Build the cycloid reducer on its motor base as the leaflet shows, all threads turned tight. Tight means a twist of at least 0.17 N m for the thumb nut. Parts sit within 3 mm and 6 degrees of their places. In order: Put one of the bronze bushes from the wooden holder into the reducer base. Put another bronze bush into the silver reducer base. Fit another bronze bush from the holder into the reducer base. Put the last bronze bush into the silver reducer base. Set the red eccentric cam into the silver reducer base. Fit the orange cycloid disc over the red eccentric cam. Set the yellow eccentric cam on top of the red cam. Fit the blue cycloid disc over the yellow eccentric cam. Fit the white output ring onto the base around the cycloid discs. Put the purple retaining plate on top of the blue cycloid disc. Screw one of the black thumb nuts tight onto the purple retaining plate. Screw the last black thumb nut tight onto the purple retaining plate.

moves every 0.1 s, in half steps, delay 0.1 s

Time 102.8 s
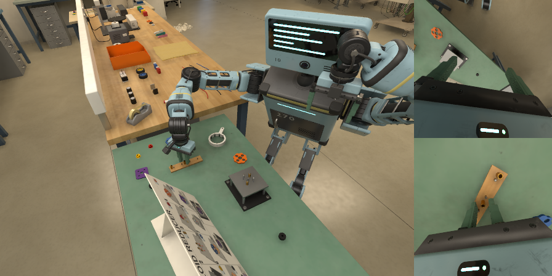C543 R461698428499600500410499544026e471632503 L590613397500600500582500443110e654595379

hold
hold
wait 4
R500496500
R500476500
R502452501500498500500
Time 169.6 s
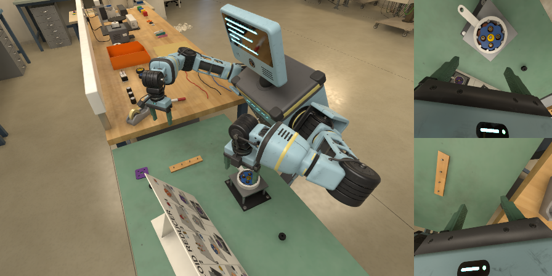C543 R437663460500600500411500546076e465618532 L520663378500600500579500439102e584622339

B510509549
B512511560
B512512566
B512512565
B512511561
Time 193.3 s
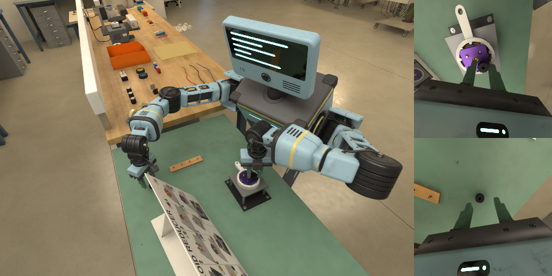C543 R426691396500600500456500410048e449637469 L534675386501600500600499497024e593614338

hold
L500500500500504500500
L500500500500538500500
L500500500502580501500e497518494
L500500500502604501500
L500500500502610501500
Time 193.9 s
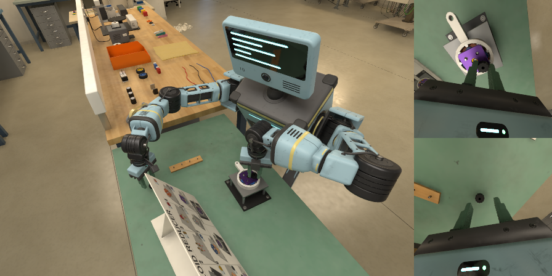C543 R426691396500600500456500410048e449637469 L534675386500600500595500468024e593616338

L500500500502612501500e495524493
L500500500502610501500
L500500500502610501500
L500500500502610501500e493524496
L500500500502608501500
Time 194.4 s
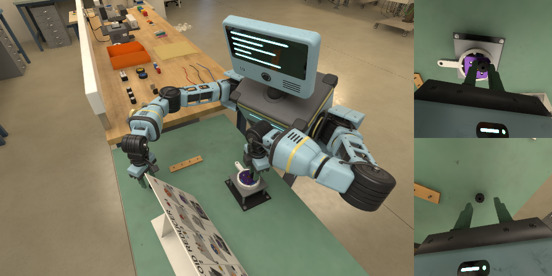C543 R426691396500600500456500410048e449637469 L534676386500600500521500402024e591623335

L500500500503610499500e495518497
L500498500503612499500
L499500502502610501500
L499500502502610501500e495520497
L499498502503610499500
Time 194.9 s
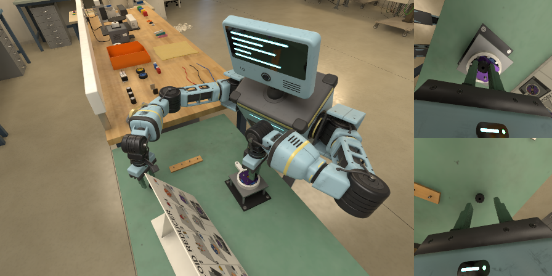C543 R426691396500600500456500410048e449637469 L534676386500600500427500432024e590629334

L499498502501612498500
L499498502502612501500e494520499
L499498502502610501500
L497498501502610501500
L497498501503612499500e493514500
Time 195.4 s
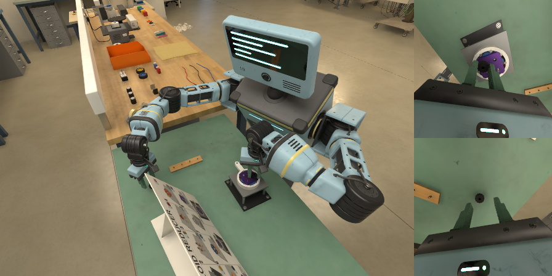C543 R426691395500600500456500410048e449637469 L534676386500600500404500527024e588634334

L497498501503610499500
L497498501502610501500
L497498501502612501500
L497498501502612501500e496514500
L497498501502610501500
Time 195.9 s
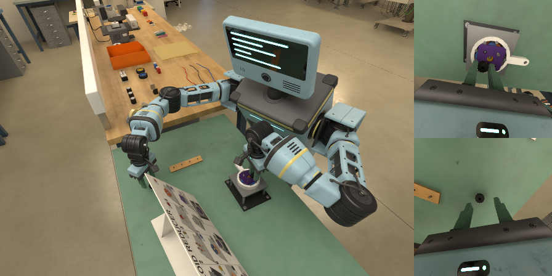C543 R426691395500600500456500410048e449637469 L534676386501600500474500597024e586640334

L496498502502610501500
L496498502502608501500e496516500
L496498502502574501500
hold
L496498502502506501500
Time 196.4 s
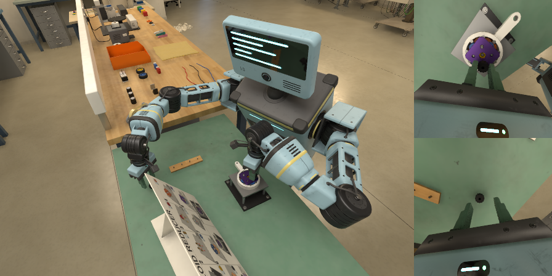C543 R426691395500600500456500410048e449637469 L534676386501600499562500579023e585643334

hold
hold
L500500500500500500500
hold
hold
hold
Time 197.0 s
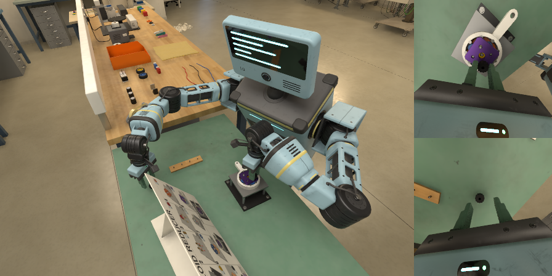C543 R426691396500600500456500410048e449637469 L534676386501600499564501577023e585643334

L499500502500500500510
L499500502500500500505
hold
L500500500502466501500e514474496
L500500500502418501500e518458497
L500498500500390500500
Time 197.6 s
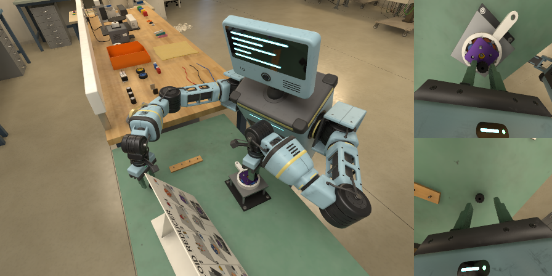C543 R426691396500600500456500410048e449637469 L534676386500600499557500582028e585641334

L498498499500382500500
L498500499500382500500e505482499
L500500500500382500500
L502500501498382499500e506478501
L500500500497380501500
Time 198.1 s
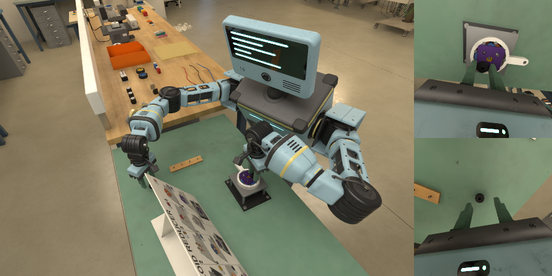C543 R426691396500600500456500410048e449637469 L534676386500600500456500590028e588635334

L500500500497382501500e509476501
L500500500500382500500
L500500500500382500500e507474504
L500500500500382500500
L501498498498382499500
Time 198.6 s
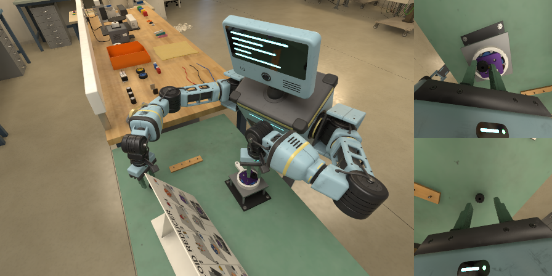C543 R426691396500600500456500410048e449637469 L534676386500600500400500500028e590628334

L501500498498382499500e507476504
L500500500500384500500
L500500500500390500500
L500500500498390499500
L500500500498386499500
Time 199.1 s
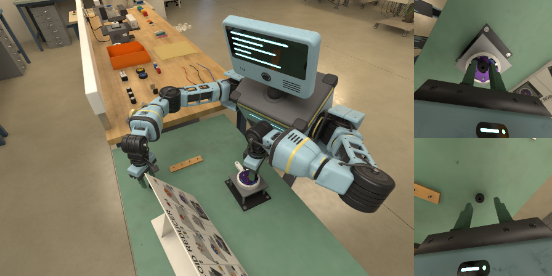C543 R426691396500600500456500410048e449637469 L534676386500600500453500412028e591623335

L500500500500384500500
L500500500499380502500
L500500500498380499500e508472507
L500500500498382499500
L500500500498382499500
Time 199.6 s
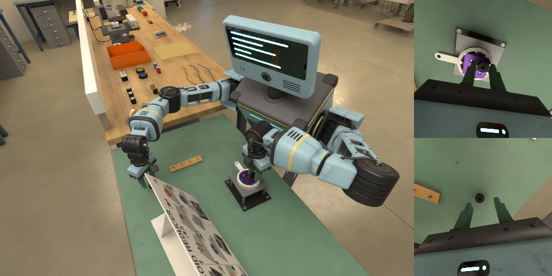C543 R426691395500600500456500410048e449637469 L534676386500600500556500417028e592617337

L500500500499384502500e507472511
L501500498499382502500
L500498500500380500500
L500498500500402500500e505474512
L500500500498450499500
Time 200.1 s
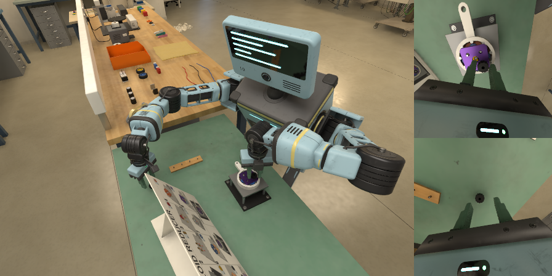C543 R426691396500600500456500410048e449637469 L534676386500600500599500514028e594610340

L500500500500486500485
hold
hold
hold
L498500499500522500500
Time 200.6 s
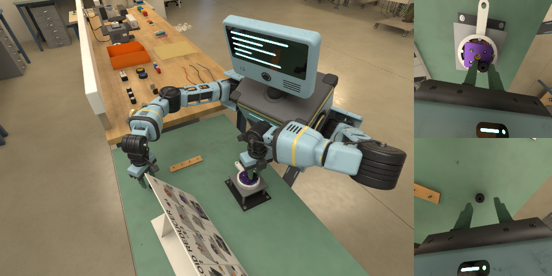C543 R426691396500600500456500410048e449637469 L534676386500600500594500535023e594608341

L500500500500568500500
L500500500500604500500e495526488
L500500500502616501500
L500500500502618501500e497526489
L500500500502620501500
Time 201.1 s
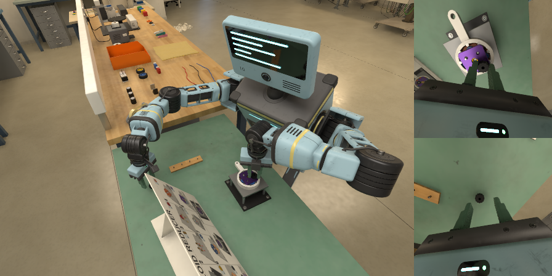C543 R426691396500600500456500410048e449637469 L534676386500600500596500471023e593613338

L500500500502620501500
L500500500503620499500e493528492
L500500500503620499500
L500500500502618501500e497522494
L500500500502618501500
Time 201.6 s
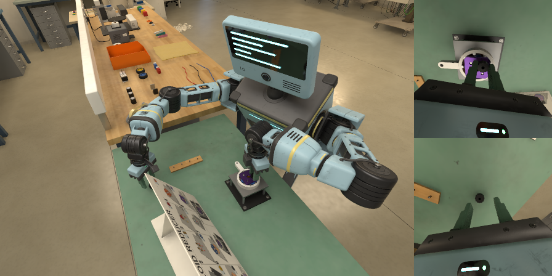C543 R426691396500600500456500410048e449637469 L534676386500600500516500401023e592621336

L500500500503618499500
L500500500503620499500e494526494
L500500500503618499500
L499500502502618501500e496522495
L499500502502618501500
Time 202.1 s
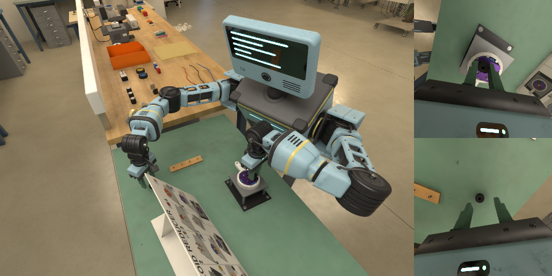C543 R426691396500600500456500410048e449637469 L534676386500600500419500442023e590627334

L499500502503618499500e494516499
L499500502503620499500
L497500501502618501500
L497500501502620501500e491524499
L497500501502618501500
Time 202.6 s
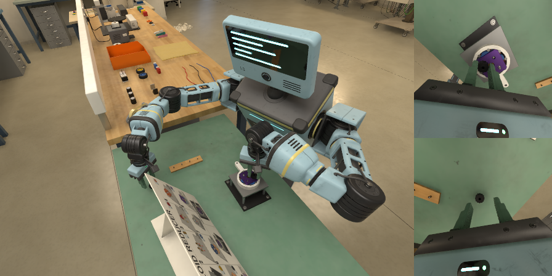C543 R426691395500600500456500410048e449637469 L534676386500600500411500547023e588633334

L497500501502618501500e497518498
L497500501502618501500
L497498501502620501500
L497498501502620501500e492518502
L497498501502618501500
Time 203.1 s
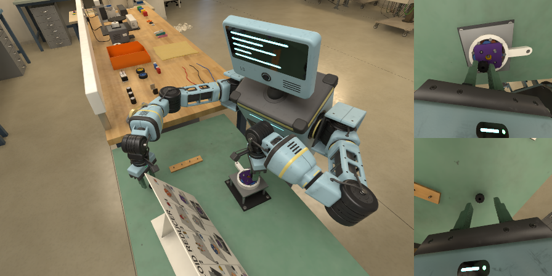C543 R426691395500600500456500410048e449637469 L534676386500600500502500600023e586639334

L496498502502596501500
L496498502503550499500
hold
hold
L500500500500500500500
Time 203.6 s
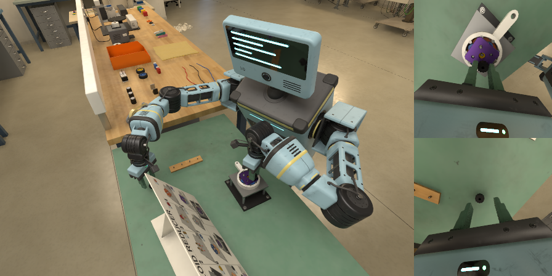C543 R426691395500600500456500410048e449637469 L534676386501600499563500577023e585642334

hold
hold
hold
L499500502500500500510
L499500502500500500505
L500500500500498500500
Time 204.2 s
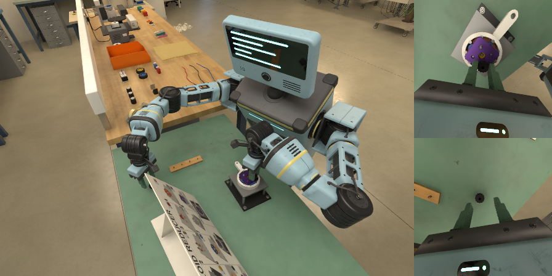C543 R426691396500600500456500410048e449637469 L534676386501600499564500577029e585642334

L500500500502464501500e513472498
L500500500502416501500e513458501
L500498500500390500500
L500500500498382499500
L500500500498382499500e505474503
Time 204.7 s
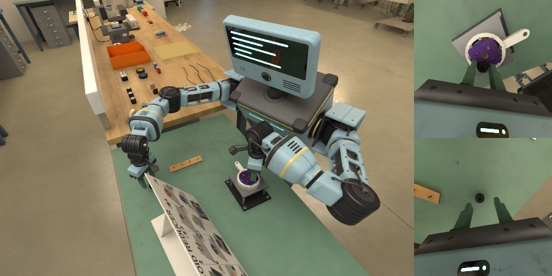C543 R426691396500600500456500410048e449637469 L534676386500600500517500598028e587636334

L500500500500380500500
L500498500499380502500
L500500500498380499500
L500500500498382499500e505476503
L500500500500382500500
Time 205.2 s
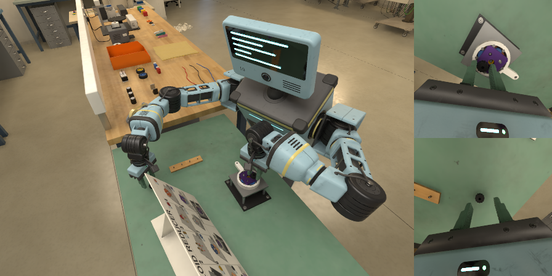C543 R426691396500600500456500410048e449637469 L534676386500600500419500559028e589631334

L500500500500380500500e507476504
L500500500498382499500
L498500499498386499500e507474504
L500502500500388500500
L501498498498388499500e504492500
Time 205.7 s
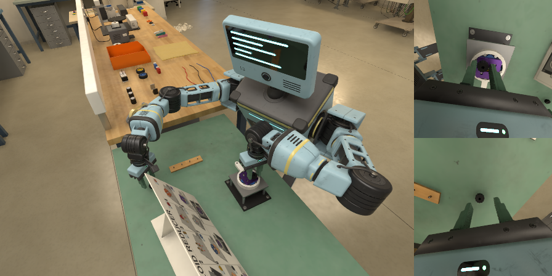C543 R426691396500600500456500410048e449637469 L534676386500600500410500456028e590625335

L500498500498386499500
L500500500497384501500e504480505
L500500500497382501500
L500500500500382500500e507472508
L500502500500382500500
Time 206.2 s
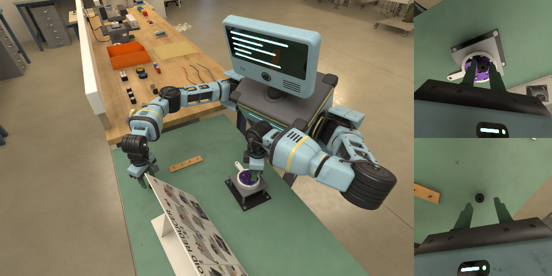C543 R426691396500600500456500410048e449637469 L534676386500600499496499400028e592620336

L501500498500380500500
L500500500500380500500e508472509
L500500500498382499500
L500498500497382501500
L500500500497382501500e507470511
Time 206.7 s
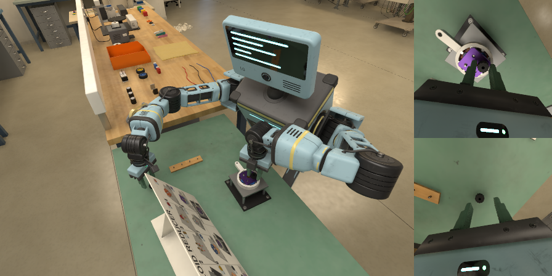C543 R426691396500600500456500410048e449637469 L534676386501600500588500453028e593613339

L500500500500382500500
L500500500500410500500
L501500498500456500500
L500500500500488500485
hold
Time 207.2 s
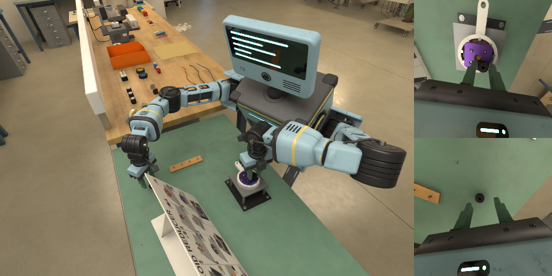C543 R426691396500600500456500410048e449637469 L534676386500600500594500535028e594607341

hold
hold
L500500500500528500500e500500500
L500500500500574500500
L500500500502606501500
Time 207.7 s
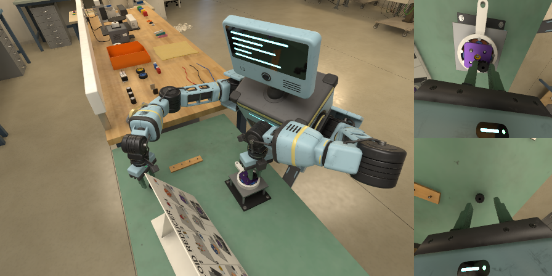C543 R426691396500600500456500410048e449637469 L534676386500600500596499528024e594607341

L500500500502618501500e496530486
L499500502502620501500
L499500502502618501500e494526490
L500500500503618499500
L500500500503618499500
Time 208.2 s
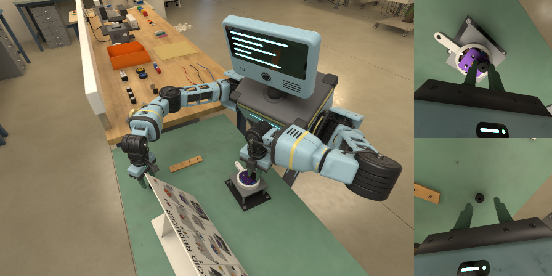C543 R426691395500600500456500410048e449637469 L534676386500600500572500430024e593615338

L500500500502618501500e494524494
L500500500502618501500
L500500500502618501500
L500498500503618499500e498524492
L500498500503618499500
